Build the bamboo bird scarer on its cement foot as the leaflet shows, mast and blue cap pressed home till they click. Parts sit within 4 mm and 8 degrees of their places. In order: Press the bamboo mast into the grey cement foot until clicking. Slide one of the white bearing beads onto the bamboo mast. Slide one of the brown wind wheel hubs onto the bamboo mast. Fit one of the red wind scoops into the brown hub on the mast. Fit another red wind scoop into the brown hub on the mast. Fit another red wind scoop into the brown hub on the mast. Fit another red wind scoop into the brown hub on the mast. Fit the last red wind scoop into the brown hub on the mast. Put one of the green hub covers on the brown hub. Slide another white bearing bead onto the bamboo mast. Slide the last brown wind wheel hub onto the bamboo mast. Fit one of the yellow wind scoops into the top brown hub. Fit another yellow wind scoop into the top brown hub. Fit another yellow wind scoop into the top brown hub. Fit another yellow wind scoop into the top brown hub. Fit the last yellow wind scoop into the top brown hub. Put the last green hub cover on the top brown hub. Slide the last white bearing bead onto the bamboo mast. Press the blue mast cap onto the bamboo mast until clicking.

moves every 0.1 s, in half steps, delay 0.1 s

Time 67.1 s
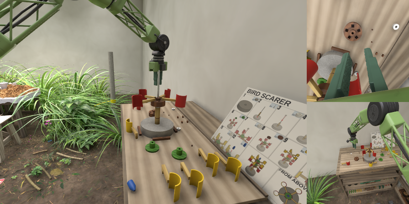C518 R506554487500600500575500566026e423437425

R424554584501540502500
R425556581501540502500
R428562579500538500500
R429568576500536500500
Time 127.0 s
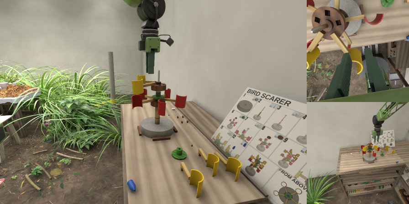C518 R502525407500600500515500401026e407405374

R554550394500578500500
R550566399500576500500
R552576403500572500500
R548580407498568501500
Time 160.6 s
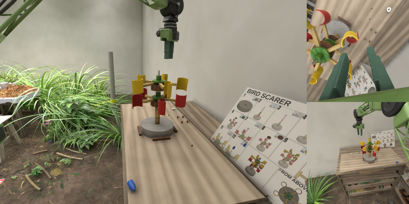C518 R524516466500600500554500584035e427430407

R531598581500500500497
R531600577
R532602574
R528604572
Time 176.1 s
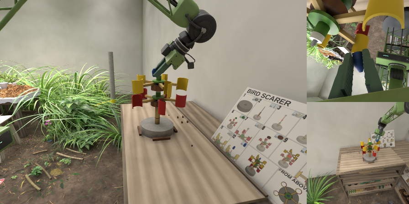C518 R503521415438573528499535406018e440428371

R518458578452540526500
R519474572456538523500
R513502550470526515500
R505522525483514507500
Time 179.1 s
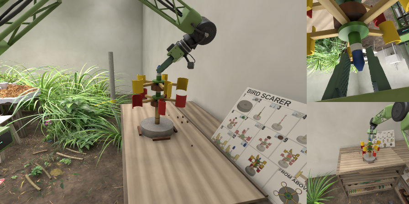C518 R506523431433571522469500405031e446438382

R519480493
R526458485
R525434476
R502418468
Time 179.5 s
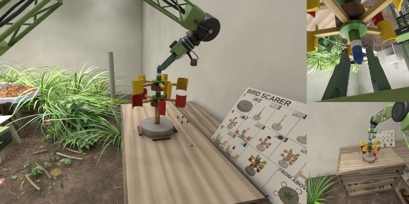C518 R511516429433571522469500405031e447439380

R471418466
R457432470500500500540
R470448476500500500540
R488472488500498500540
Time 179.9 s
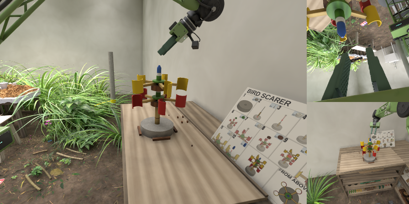C518 R505500422433571522469500405036e439429375

R497490495500498500539
hold
R500500500
hold
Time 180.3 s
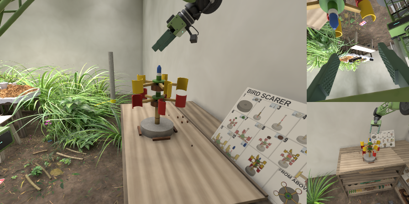C518 R504498421433571522470500405080e439428375

hold
hold
hold
hold
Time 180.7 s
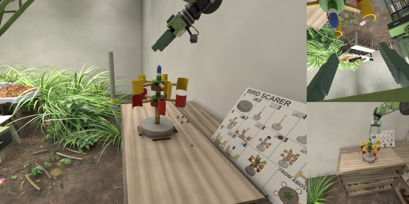C518 R504498421433571522470500405080e439428375

hold
hold
hold
hold
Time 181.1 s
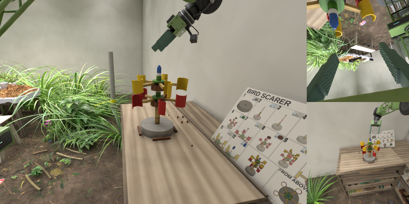C518 R504498421433571522470500405080e439428375

hold
hold
hold
hold
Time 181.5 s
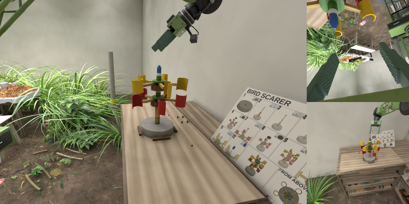C518 R504498421433571522470500405080e439428375

done
